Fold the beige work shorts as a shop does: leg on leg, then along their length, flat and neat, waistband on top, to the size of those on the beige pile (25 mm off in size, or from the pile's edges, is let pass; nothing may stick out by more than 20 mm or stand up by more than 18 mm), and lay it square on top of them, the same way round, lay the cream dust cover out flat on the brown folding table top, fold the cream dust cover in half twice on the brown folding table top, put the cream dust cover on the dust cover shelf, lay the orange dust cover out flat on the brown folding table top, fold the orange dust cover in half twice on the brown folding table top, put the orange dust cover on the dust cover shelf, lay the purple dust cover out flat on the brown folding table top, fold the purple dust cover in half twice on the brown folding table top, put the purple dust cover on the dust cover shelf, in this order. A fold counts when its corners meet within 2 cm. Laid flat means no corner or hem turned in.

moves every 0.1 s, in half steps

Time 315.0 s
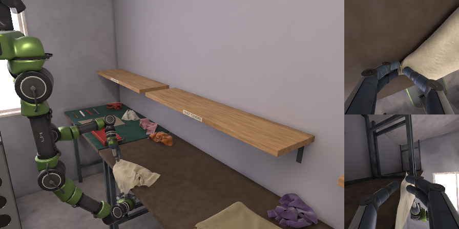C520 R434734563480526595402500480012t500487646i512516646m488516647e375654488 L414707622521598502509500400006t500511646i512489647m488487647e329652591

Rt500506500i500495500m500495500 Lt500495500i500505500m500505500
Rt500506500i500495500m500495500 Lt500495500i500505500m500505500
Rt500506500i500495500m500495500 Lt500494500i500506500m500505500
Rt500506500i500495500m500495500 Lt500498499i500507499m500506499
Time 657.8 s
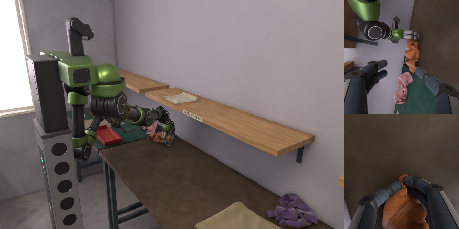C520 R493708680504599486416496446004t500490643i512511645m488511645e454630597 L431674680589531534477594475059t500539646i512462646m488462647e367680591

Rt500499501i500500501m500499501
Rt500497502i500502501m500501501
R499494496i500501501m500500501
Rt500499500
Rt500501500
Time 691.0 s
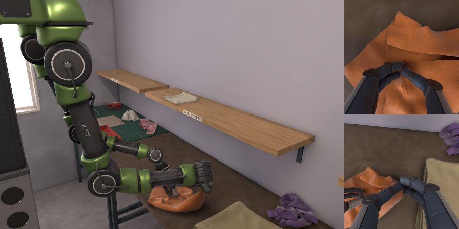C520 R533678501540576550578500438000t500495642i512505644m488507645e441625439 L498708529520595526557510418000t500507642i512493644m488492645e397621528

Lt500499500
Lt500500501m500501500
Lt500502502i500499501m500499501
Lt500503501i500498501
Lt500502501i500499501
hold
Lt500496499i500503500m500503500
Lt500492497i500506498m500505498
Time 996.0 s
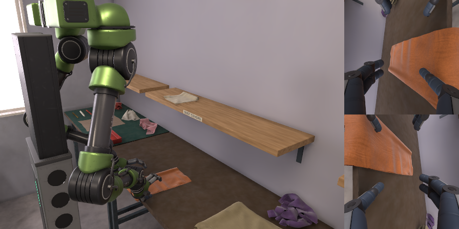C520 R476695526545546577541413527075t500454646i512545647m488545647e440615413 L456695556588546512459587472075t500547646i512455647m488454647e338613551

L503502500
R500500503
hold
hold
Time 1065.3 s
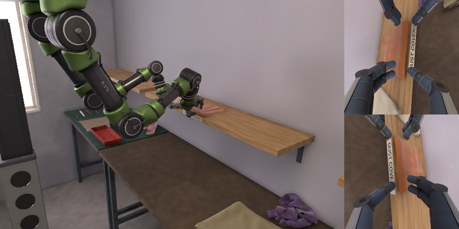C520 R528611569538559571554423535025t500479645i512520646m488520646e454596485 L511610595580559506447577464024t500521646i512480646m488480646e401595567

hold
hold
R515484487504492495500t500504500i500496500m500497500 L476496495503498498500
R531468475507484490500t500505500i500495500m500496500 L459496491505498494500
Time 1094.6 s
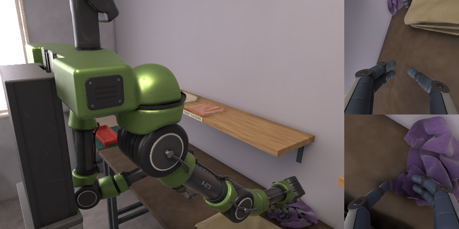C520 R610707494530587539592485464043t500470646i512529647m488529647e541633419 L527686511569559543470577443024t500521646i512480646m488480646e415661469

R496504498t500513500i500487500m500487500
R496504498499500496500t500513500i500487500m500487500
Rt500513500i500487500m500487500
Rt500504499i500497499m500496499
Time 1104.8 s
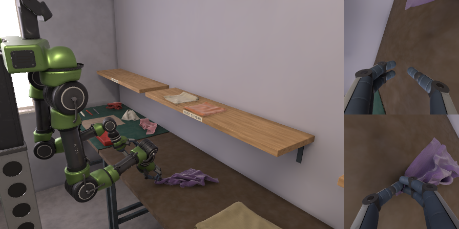C520 R476703558543583536590456493000t500495643i512504645m488508646e406661478 L445686607569559543470577443024t500521646i512480646m488480646e333661565

R450502445494496492500
R448500446494496492500
R448500446494496492500
R448500446493496493500
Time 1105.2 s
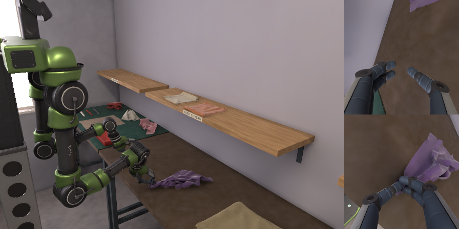C520 R468703550546582535588452497000t500495643i512504645m488508646e397661470 L445686607569559543470577443024t500521646i512480646m488480646e333661565

R448500446493496493500
R448500446493496493500
R448502446495496494500
R450502448495496494500
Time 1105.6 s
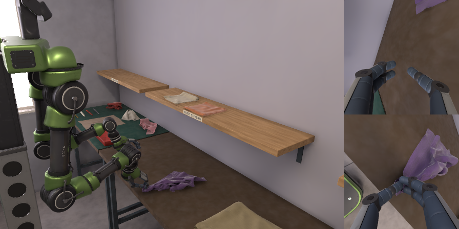C520 R460704542548581533586449501000t500495643i512504645m488508646e390659461 L445686607569559543470577443024t500521646i512480646m488480646e333661565

R463500460496496495500
R478500476
hold
hold
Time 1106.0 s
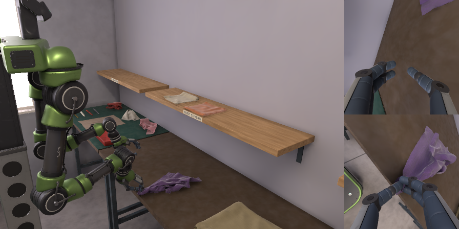C520 R456704537549581532585447503000t500495643i512504645m488508646e385657456 L445686607569559543470577443024t500521646i512480646m488480646e333661565

hold
Ri500499499
R500498500501500502500t500495501i500506501m500503500
R500498500500500503500t500481503i500519502m500516501
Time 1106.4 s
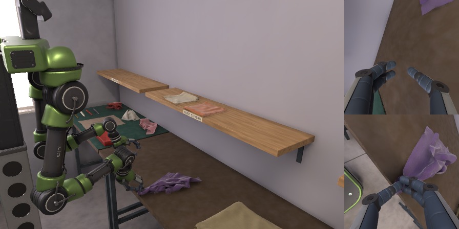C520 R456704537549581533585447503000t500492644i512507646m488509646e385657456 L445686607569559543470577443024t500521646i512480646m488480646e333661565

R501498502501500504500t500476503i500524502m500524501
Rt500477501i500521500m500521500
R503498500501500504500i500514500
R502490499501502504500
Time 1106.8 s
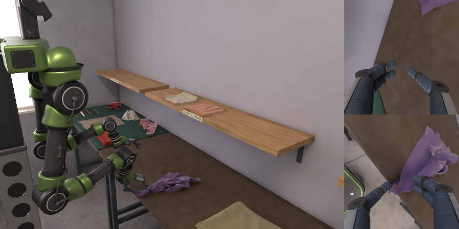C520 R456704537547582533586449503047t500467646i512530647m488531646e386657457 L445686607569559543470577443024t500521646i512480646m488480646e333661565

R499478498501502504500i500504500
R498470497504504505500m500501500
R498466497504504505500
R499464496504504505500
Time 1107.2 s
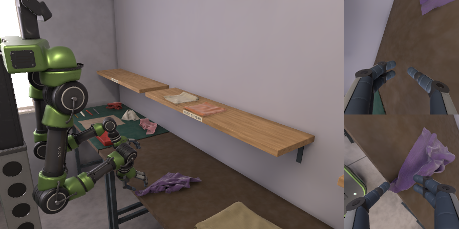C520 R456699537545583533588452500050t500466645i512533647m488532646e386658458 L445686607569559543470577443024t500521646i512480646m488480646e333661565

R502462499504506505500
R519452513506514508500
R540442531511522512500
R557432545513528515500
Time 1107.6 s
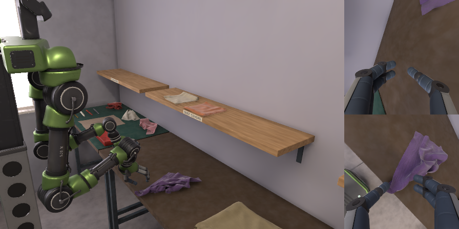C520 R460692539544584533589456491050t500466645i512533647m488532646e388659462 L445686607569559543470577443024t500521646i512480646m488480646e333661565

R561434550513530515500
R547450538508522511500
hold
hold
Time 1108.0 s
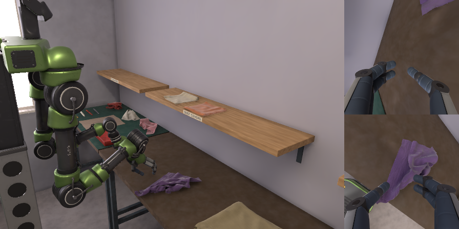C520 R467685545543585531590462479050t500466645i512533647m488532646e397661471 L445687608568559543470577443024t500521646i512480646m488480646e333661565

hold
hold
hold
R498498501
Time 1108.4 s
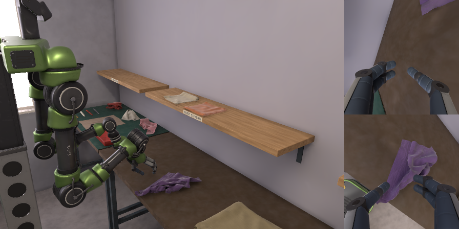C520 R467684545543585531590462479050t500466645i512533647m488532646e398661471 L445686607569559543470577443024t500521646i512480646m488480646e333661565

R497490500e500490500 L500490500e500490500
R497474500e500474500 L499474498e500474500
R499454498e500458500 L499452498e500458500
R499438498e502448503 L497436500e503448500
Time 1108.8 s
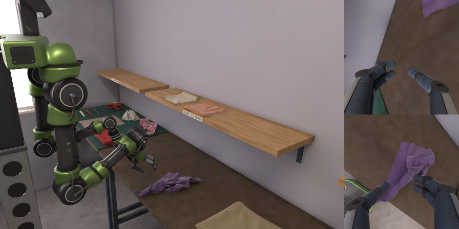C520 R467680545543585532590462479050t500466645i512533647m488532646e398658471 L445682607569559543470577443024t500521646i512480646m488480646e333658565

R499432498e502444503 L497432500e503444500
R499432498e502442503 L499432498e503442500
R499438498e501442502 L499438498e501442502
R499442498e500442500 L499442498e500442500
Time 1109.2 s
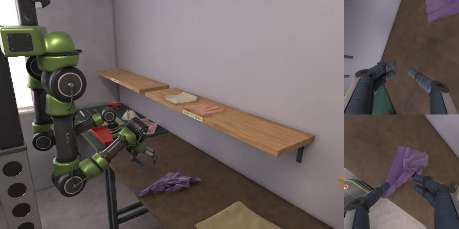C520 R467670545543585532590462479050t500466645i512533647m488532646e398649472 L445672607568559543470577443024t500521646i512480646m488480646e334649565

R497452500e496442498 L499452498e497442500
R497468500e495456496 L497468500e497456500
hold
hold
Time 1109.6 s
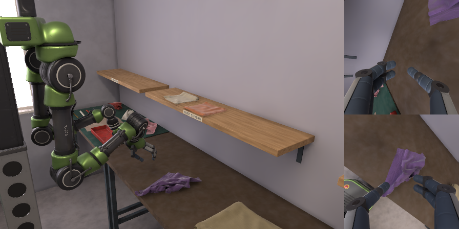C520 R467665545543585532590462479050t500466645i512533647m488532646e398641471 L445667607569559543470577443024t500521646i512480646m488480646e333641565

hold
hold
L499498498
B501493500
B502480500
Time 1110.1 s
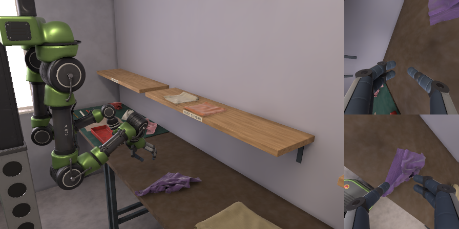C520 R467665545543585531590462479050t500466645i512533647m488532646e398641471 L445667607569559543470577443024t500521646i512480646m488480646e334641564

B503464500
B504453500
B505446499
B505445499
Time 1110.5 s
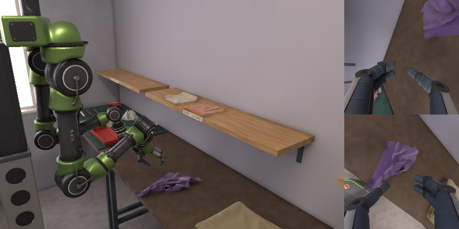C520 R479665530543585531590462479050t500466645i512533647m488532646e410641456 L457667592569559543470577444024t500521646i512480646m488480646e345641550

B504449500
R494498505500500500500 B503459500
R492496506 B502472500
B501488500
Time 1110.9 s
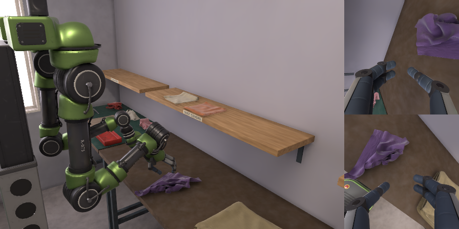C520 R491665514542585532590463479050t500466645i512533647m488532646e421641442 L469667577568559543469577444024t500521646i512480646m488480646e356641536

hold
hold
hold
hold
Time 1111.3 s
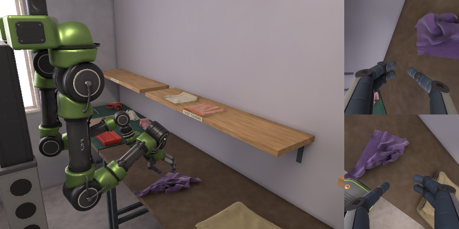C520 R490665516543585531590462479050t500466645i512533647m488532646e421641442 L468667578569559543470577443024t500521646i512480646m488480646e357641535

hold
hold
hold
hold
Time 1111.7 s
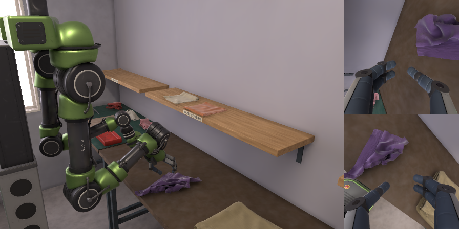C520 R491665515542585532590463479050t500466645i512533647m488532646e421641441 L469667577569559543469577444024t500521646i512480646m488480646e357641535

hold
R511504505501504502500 L504508499493490500500t500508500i500493500m500492500
R524510510501506502500 L513516498484478502500t500510500i500490500m500490500
R536516516502508503500 L519522496480470502500t500509500m500491500
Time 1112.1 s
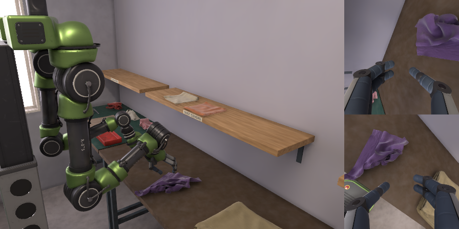C520 R492665516543585531590463478050t500466645i512533647m488532646e422641442 L469668578567560544472575440035t500527646i512475647m488474646e358641536

R540516518502510503500 L522524496475466503500
R541516519502510503500 L520526498475464503500
R540516518502512503500 L520526500474464502500
R537516517501510504500 L519526499474464502500
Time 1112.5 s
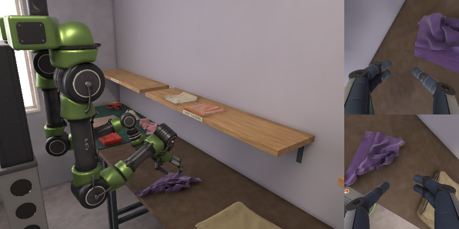C520 R499668519542586530590465472050t500466645i512533647m488532646e427642446 L473672578557567547483565426045t500531646i512470647m488470646e364642538

R538516519502510503500 L522526499474464502500
R538516519502510503500 L520526498475464503500
R540516518502512503500 L522526499475464503500
R540516518502512503500 L522528499475464503500
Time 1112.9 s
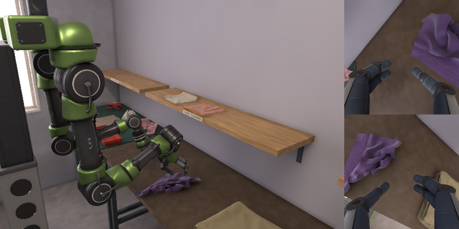C520 R505671522542586528589468467050t500466645i512533647m488532646e431641450 L476677578546575548498554416045t500531646i512470647m488470646e369642540

R540516518502510503500 L522526499474464502500
R538516519502510503500 L522526499474464502500
R538516519502510503500 L522526499474464502500
R538516519501510504500 L522526499474464502500
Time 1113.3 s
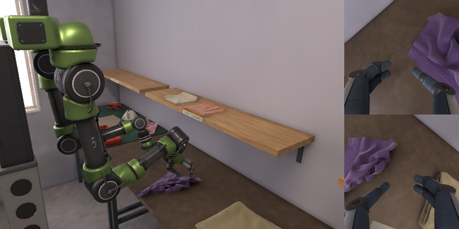C520 R511674525542587527587470461050t500466645i512533647m488532646e436641453 L479682578536582545515542411045t500531646i512470647m488470646e375641542

R540516518501510504500 L520526500475464503500
R540516518502510503500 L520526500475464503500
R540516518502512503500 L520526500475464503500
R537516517502512503500 L520526500474464502500
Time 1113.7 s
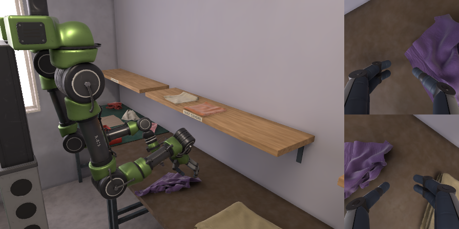C520 R518677528541588525586472456050t500466645i512533647m488532646e441640457 L483686578526588539532531410045t500531646i512470647m488470646e381640544

R538516519502512503500 L520524500474464502500
R538516519502510503500 L520526500474464502500
R540514518502510503500 L520526500476464500500
R540516518502510503500 L520526500476464500500
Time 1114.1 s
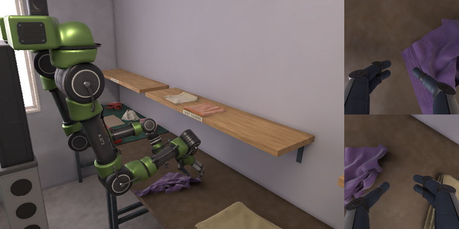C520 R524680531541588523583474451050t500466645i512533647m488532646e446639460 L486691578518593531549519415045t500531646i512470647m488470646e386639546

R537514517502510503500 L520524500477466502500
R525510511 L513518501482476503500
R515504507
R504502502500502500500
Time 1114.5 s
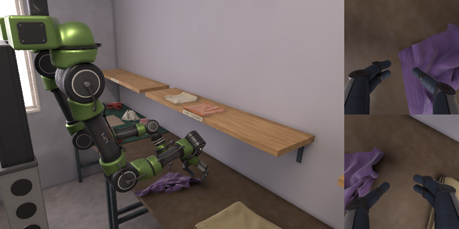C520 R529682533540589522582476447050t500466645i512533647m488532646e450637462 L488694578512596523561511422045t500531646i512470647m488470646e390638548

L499500498499498498500
hold
hold
L502502499500514500500
